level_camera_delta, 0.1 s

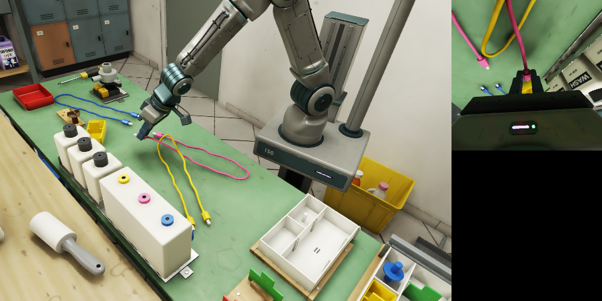R -204 575 780, -47 88 3, -32 -14 -94, 17. Camera 1502, 6 62 78, 100 -9 0

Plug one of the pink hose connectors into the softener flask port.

R497481500486512496483
